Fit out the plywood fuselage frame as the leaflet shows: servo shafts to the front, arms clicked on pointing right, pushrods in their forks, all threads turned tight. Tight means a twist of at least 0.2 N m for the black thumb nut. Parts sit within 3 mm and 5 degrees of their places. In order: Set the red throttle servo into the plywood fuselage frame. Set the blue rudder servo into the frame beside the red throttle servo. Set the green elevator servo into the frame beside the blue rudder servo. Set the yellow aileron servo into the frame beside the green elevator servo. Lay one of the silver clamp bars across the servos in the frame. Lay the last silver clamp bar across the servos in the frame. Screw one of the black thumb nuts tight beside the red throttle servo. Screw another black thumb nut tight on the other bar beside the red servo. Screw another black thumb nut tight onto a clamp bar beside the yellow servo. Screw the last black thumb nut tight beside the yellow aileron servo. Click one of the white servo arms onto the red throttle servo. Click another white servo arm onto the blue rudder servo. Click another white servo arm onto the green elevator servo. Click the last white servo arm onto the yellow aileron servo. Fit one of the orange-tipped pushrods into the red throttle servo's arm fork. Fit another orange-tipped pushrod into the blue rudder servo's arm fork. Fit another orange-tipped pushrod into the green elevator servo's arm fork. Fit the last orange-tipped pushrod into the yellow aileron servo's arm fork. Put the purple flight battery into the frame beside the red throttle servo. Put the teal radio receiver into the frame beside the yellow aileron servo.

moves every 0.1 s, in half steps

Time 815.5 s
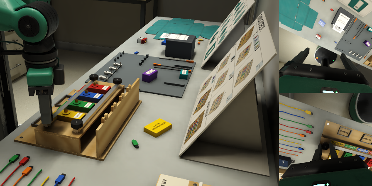C525 R453590404500600499481501598025e364512416 L510530603500600500502500400110e464488685

hold
hold
R499496502500502500510
R499496502500502500507
hold
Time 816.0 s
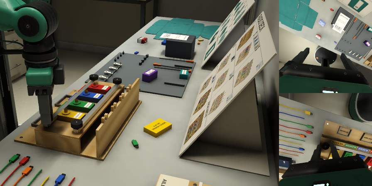C525 R453590404500600499483500599031e363512416 L510530603500600500502500400110e464488685

hold
R499490502e501508498
R498478503500498500500e498508499
R499468516500488500500
R505466538500472500500
R511470566499450502500
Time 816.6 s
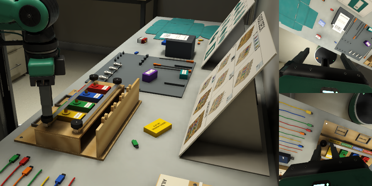C525 R453585408500600500474500597031e362512416 L510530603500600500502500400110e464488685

R517476595499428502500
R522482617500412500494
R523488630500402500500e542522489
R526492633500398500500e556534485
R527496634500396500500
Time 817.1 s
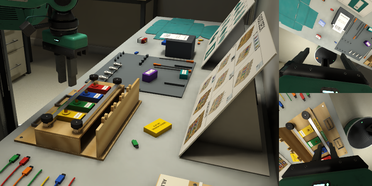C525 R459581437499600499413500549025e371517414 L510530603500600500502500400110e464488685

R527502634502396501500
R527506634502396501500
R527510634500396500500
R526514633500398500500
R524522632500400500500
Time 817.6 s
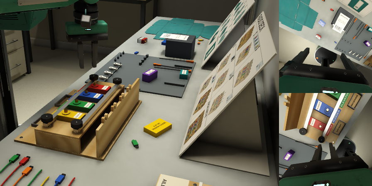C525 R467583472499600498409499457025e397529413 L510530603500600500502500400110e464488684

R524528625502404501500
R521536611502416501500e617554532
R515542589500432500500e592544531
R508540559500454500500
R502536532500476500500
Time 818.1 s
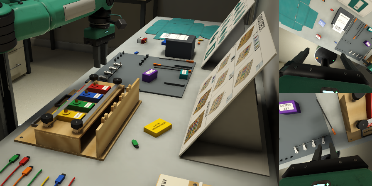C525 R472593497499600498457498410025e424543420 L510530603500600500501500400110e464488684

R502522513501492498500
R500510504
hold
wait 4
R497498501
hold
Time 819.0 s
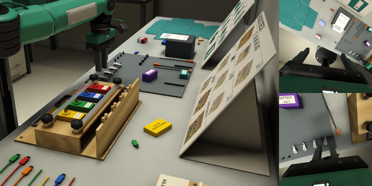C525 R472597499500600499461499408025e425545421 L510530603500600500502500400110e464488685

R497498501
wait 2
R497506501
R497514501
R497524501
R499530502
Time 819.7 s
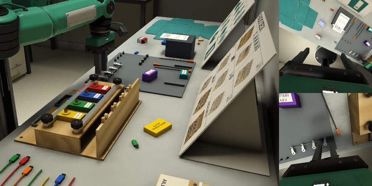C525 R472600499499600499461499408025e424545421 L510530603500600500502500400110e464488684

R499526502
R499516502
R498510503
R496506502
R497502501
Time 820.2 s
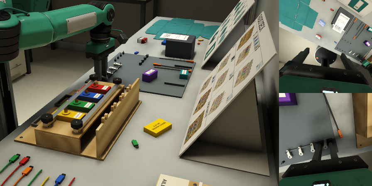C525 R472605499499600499461499408025e424547421 L510530603500600500502500400110e464488684

hold
hold
R499498502500500500474
hold
hold
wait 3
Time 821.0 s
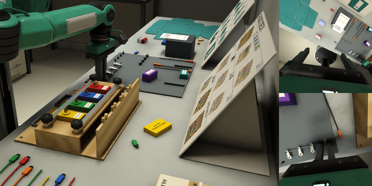C525 R472605499499600499461499408014e424547421 L510530603500600500502500400110e464488684

R497486501
R499470497500502500500
R499450486500514500500
R498436468500528500500
R499432441500550500500
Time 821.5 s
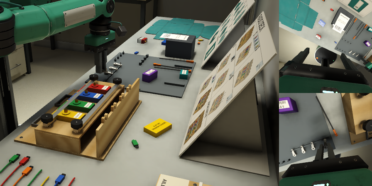C525 R472596495499600499452499412014e421543419 L510530603499600500502500400110e464488684

R500436416500570500500
R500450397500586500500
R499464387500594500500
R499480387497594501500
R500490394497588501500
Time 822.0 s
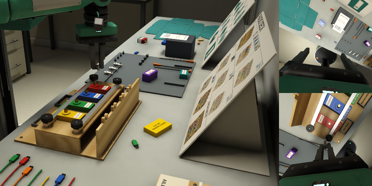C525 R473584469499600500405499470014e400531413 L509530603500600500502500400110e464488685

R500500416498572499500
R501506434498556499500
R500510458500536500500
R500512477500520500500
R498508492498510499500
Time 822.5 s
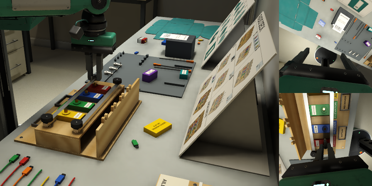C525 R473586453499600500401499515014e391526412 L510530603500600500502500400110e464488685

hold
hold
hold
hold
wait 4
R500502504
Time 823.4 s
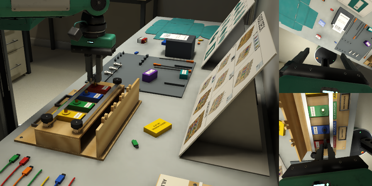C525 R473587453499600499401500516014e391526412 L510530603500600500502500400110e464488685

R500504504
R498506503
R497504501
R497504501
R499504502
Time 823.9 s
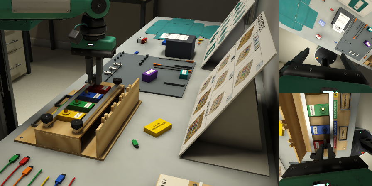C525 R473589453499600499401500516014e391527412 L510530603500600500502500400110e464488685

hold
hold
hold
R499504502
R499508502
R499512502
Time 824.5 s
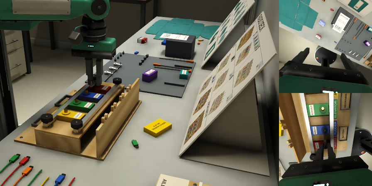C525 R473590453499600499401499517014e391527412 L509530604500600500502500400110e464488685

R499520502
R499524502
R497530501
R499532502
R499532502
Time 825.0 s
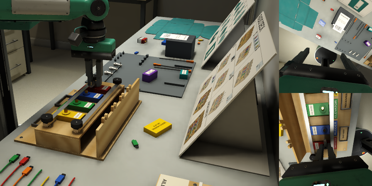C525 R473590453500600498401500516014e391527412 L509530604500600499501499400110e465488684

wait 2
R499522502
R499514502
R499506502
R499500502
R499496502
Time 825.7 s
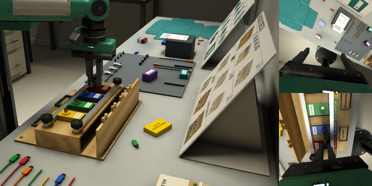C525 R473590453499600499401499516014e391527412 L510530603499600500502500400110e465488684

R499494502
R499492502
hold
hold
R499492502500500500510
hold
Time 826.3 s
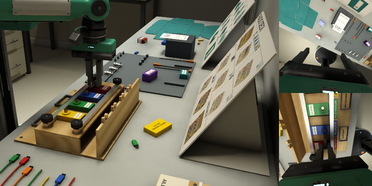C525 R473590453499600499401499516014e391527412 L510530603500600500502500400110e464488685

hold
hold
R497494501
R497482501
R498474511500494500500
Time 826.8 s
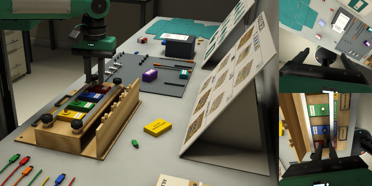C525 R473588453499600499401499516024e391526412 L510530603500600500502500400110e464488685

R499474525500484500500
R499478547500470500503
R501484571500454500500
R501490594500440500500
R503496610500428500500e584534512
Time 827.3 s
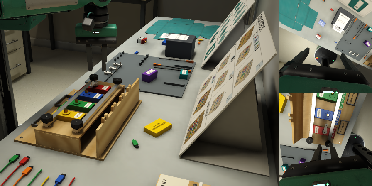C525 R474584467499600499401499484027e400531413 L510530603500600500502500400110e464488685

R504502623500420500500
R507508626500416500500
R504518623500418500500
R503526617500422500500
R502534600502434501500
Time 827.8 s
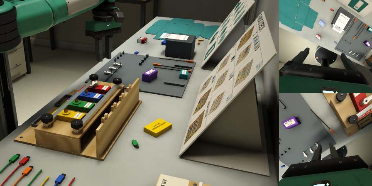C525 R475587499500600498438498422027e427543422 L510530603500600500502500400110e464488684

R500540575502448501500
R498540548500466500500
R497534524
R499522509501498498500
hold
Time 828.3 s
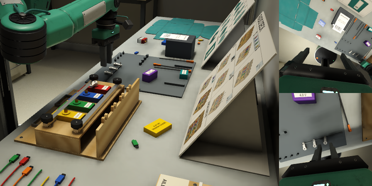C525 R476597510499600499461498408027e436550428 L510530603500600500501500400110e464488684

R497500501
R497498501500500500500
hold
R499502502
R499510502
R499518502
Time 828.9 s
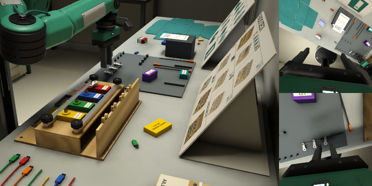C525 R476598510499600499461499408027e436551428 L510530604500600500502500400110e464488685

R497528501
R497528501
R498522499
R500512500
R499508502
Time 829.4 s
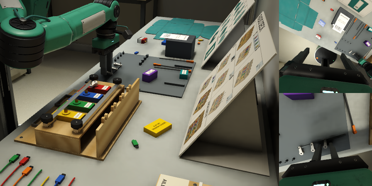C525 R476604510499600499461499408027e435553428 L510530603500600500502500400110e464488684

hold
hold
R497498501502500501473
hold
hold
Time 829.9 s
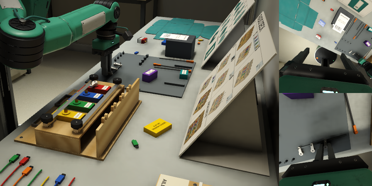C525 R475605510499600500461499408014e435553428 L510530603500600500502500400110e464488684

hold
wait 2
R498484499
R498468496498504499500
R496446479499514497500
R496432457500524500500
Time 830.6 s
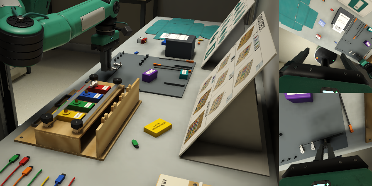C525 R475599508500600499457499410014e434551426 L510530604499600500502500400110e464488684

R492428425500540500500e439442458
R489436399500554500500
R485448383500564500500
R485462376500566500500
R486472374500568500500
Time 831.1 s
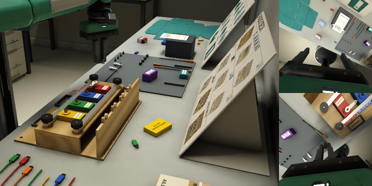C525 R473584482500600500420500440014e410535415 L509530603500600500502500400110e464488684

R487478372500570500500
R486486374500568500500
R487492377499566502500
R488498389499560502500
R491502408498550499500
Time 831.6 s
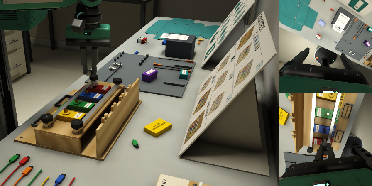C525 R470581449499600501400499497014e385523412 L509530603500600500502500400110e464488685

R494508437498534499500
R496514465498520499500
R498522487
R499524497500502500500
R497516501
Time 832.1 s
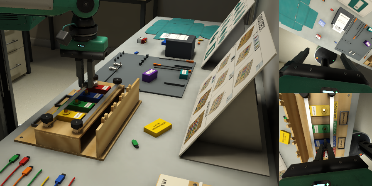C525 R469586440500600500401500514014e381521412 L510530603500600500502500400110e464488685

hold
R498498503
hold
hold
hold
R498500503
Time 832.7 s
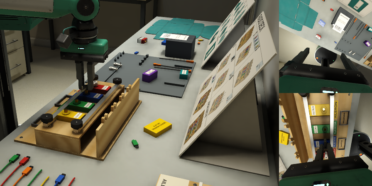C525 R469587440500600500401499514014e381521412 L510530603500600500502500400110e464488685

R498504503
R496504502
R497504501
R497504501
R499504502
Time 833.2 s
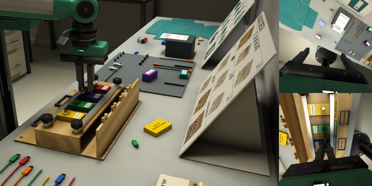C525 R469589440500600500401500514014e381521412 L510530603500600500502500400110e464488685

R499502502
hold
hold
hold
R498502503
R498508503
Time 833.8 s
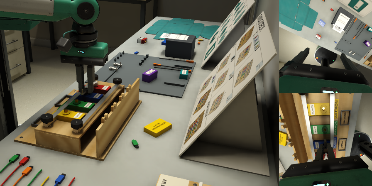C525 R469589440500600500401499514014e382521412 L510530603500600500502500400110e464488685

R499514502
R499518502
R499524502500500500500
R499530502
R499532502
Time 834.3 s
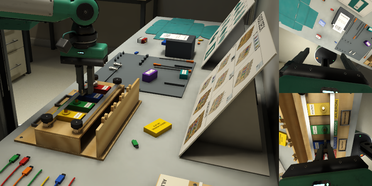C525 R469590440500600500401500514014e382521412 L509530604500600499501499400110e465488684

R499532502
hold
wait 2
R499522502
R499514502
R499506502
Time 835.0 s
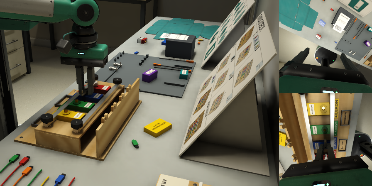C525 R469590440500600500401500514014e382521412 L509530604500600499502500400110e465488684

R499498502
R499496502
R499492502
hold
hold
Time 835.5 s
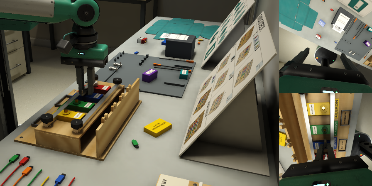C525 R469590440499600500401499514014e382521412 L510530603499600500502500400110e464488684

R499492502500500500510
hold
hold
hold
R498492503
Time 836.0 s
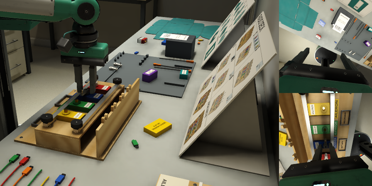C525 R469589440499600500401499514024e382521412 L510530603500600500502500400110e464488685

R496480502
R497468508498498499500
R499462516500494500500
R501466536500484500500
R504474561500472500500
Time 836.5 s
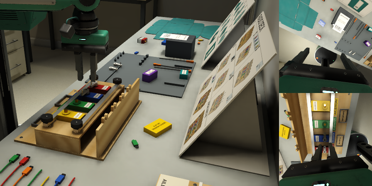C525 R469582445500600500400500506024e382521412 L510530603500600500502500400110e464488685

R508482590500460500503
R512486611500450500500
R513492623500444500500
R513498628500442500500e604550510
R514502626500442500500e614548521
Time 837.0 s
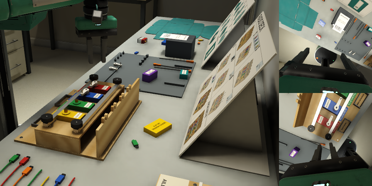C525 R473580475499600499408499460027e402532413 L510530603500600500502500400110e464488685

R514506626500442500500e622544531
R514512626500444500500e622550538
R515516624500444500500e624552551
R514524622500444500500e619550559
R511536615500446500500
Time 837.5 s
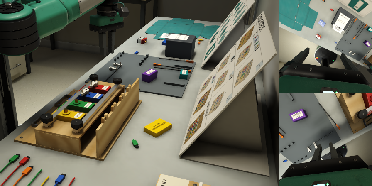C525 R477585507499600499441499420027e433544425 L510530603500600500502500400110e464487684

R509542600500454500500
R505546576500464500500
R501544548501478498500
R500536523501490498500
R499522509
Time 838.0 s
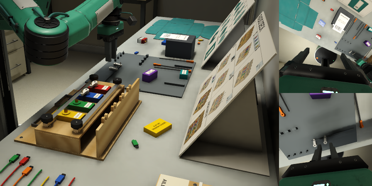C525 R479596521500600498461498408027e447553436 L510530604500600500501500400110e464488684

hold
hold
R498498499
hold
R497504501
R497510501
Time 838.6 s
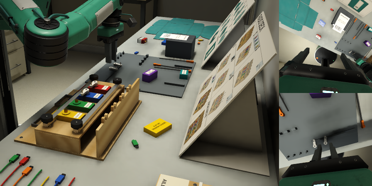C525 R479597521500600499461499408027e447554436 L510530604500600500502500400110e464488685

R500520500502500501500
R500528500
R497528501
R497520501
R500512500
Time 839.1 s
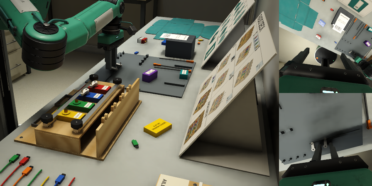C525 R479604521499600500461499408027e445557436 L510530604500600500502500400110e464488684

R499508502
R497504501
hold
hold
R499498502500500500473
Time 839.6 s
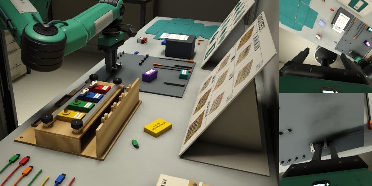C525 R479605521499600500461499408027e445557436 L510530604500600500502500400110e464488684

hold
hold
hold
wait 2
R498484499
R497466493498504499500
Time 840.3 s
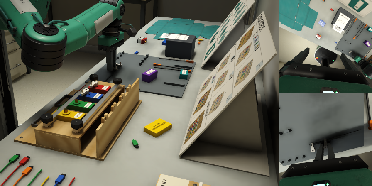C525 R479604521499600500461499408014e445557436 L510530604500600500502500400110e464488684

R493444472498512499500
R490432447500522500500
R487432414500534500500
R482440388500544500500e404438431
R479450374500550500500
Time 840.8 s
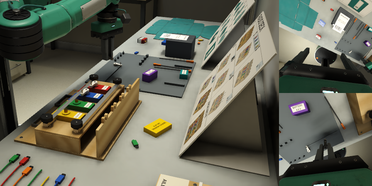C525 R477589504500600499440499420014e432546424 L510530604499600500501500400110e464488685

R478462371500550500500
R478472371500552500500
R478478369499554502500
R478484369499552502500
R479488367500552500500
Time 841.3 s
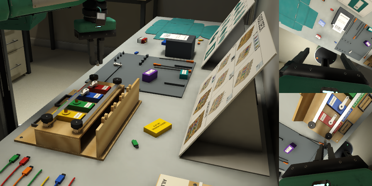C525 R471581469499600500410499457014e398530413 L510530603500600500502500400110e464488685

R479492367498554499500
R479496367498554499500e415460501
R482500374498550499500e431470505
R484504385500546500500e452478506
R486512409499536502500e472486504
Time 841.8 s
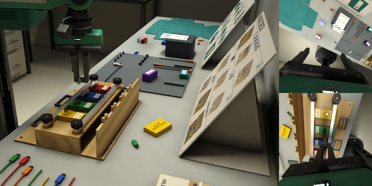C525 R466581435500600501400500502014e377519413 L510530603500600500502500400110e464488685

R489518437497526501500
R494522468498514499500
R496524491
R499514502
hold
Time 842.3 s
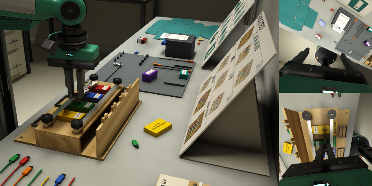C525 R465587426500600500401500515014e374518413 L510530603500600500502500400110e464488685

hold
hold
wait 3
R497502501
R496506502
R498508503
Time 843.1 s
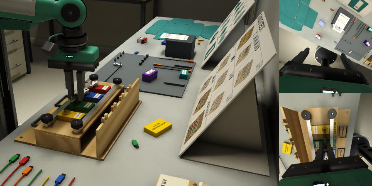C525 R465588426500600500401500514014e374518413 L510530603500600500502500400110e464488685

R499506502
R499504502
R499502502
R499500502
hold
hold
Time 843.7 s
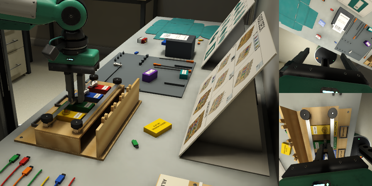C525 R465589426500600500401500514014e375518413 L510530603500600500502500400110e465488685

R499502502
R499508502
R499512502
R497520501
R497526501
